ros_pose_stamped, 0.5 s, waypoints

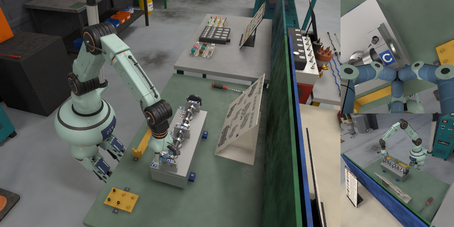R 468 -228 174, 0 0 -100, -84 -55 0, 5, tips 0 -10 132, 9 5 132, -9 5 132. Base. Camera 714 -770 945, -26 70 -66, 94 33 -2
pose: {position: {x: 0.4685, y: -0.2276, z: 0.1743}, orientation: {x: -0.879, y: 0.476, z: -0.001, w: 0.001}}
gripper: {position: 0.0048}
thumb: {thumb_x: 0.0000, thumb_y: -0.0103, thumb_z: 0.1318}
index: {index_x: 0.0090, index_y: 0.0051, index_z: 0.1318}
middle: {middle_x: -0.0090, middle_y: 0.0055, middle_z: 0.1316}
base: {forward: 0.0000, left: 0.0000, turn_left: 0.000}

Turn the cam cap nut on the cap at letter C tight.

pose: {position: {x: 0.4684, y: -0.2276, z: 0.1756}, orientation: {x: -0.658, y: 0.753, z: -0.001, w: 0.003}}
gripper: {position: 0.0132}
thumb: {thumb_x: 0.0000, thumb_y: -0.0151, thumb_z: 0.1315}
index: {index_x: 0.0124, index_y: 0.0073, index_z: 0.1323}
middle: {middle_x: -0.0123, middle_y: 0.0075, middle_z: 0.1320}
